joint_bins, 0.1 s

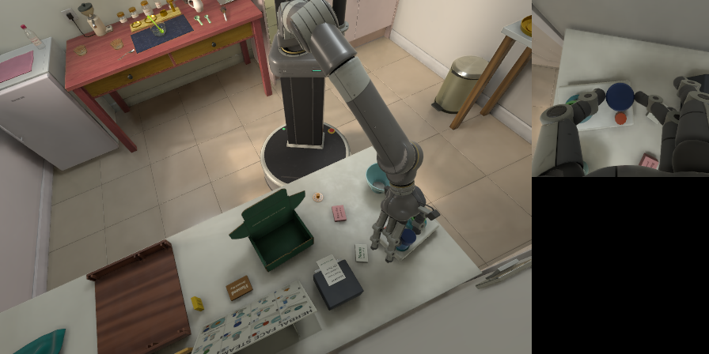R joints -14 60 28 73 -50 32 100, 748 415 118, 39 27 -88, 63 -78 4, 49, tips 0 -38 175, 30 94 176, 0 34 177, -30 95 176. Torso joints 774. Base. Camera 1082 171 951, -50 -23 -84, -19 97 -15

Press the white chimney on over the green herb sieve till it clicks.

129 124 129 129 130 131 125 91 128 125 128 128 133 126 128 131 128 128 130 127 128 128 128 128
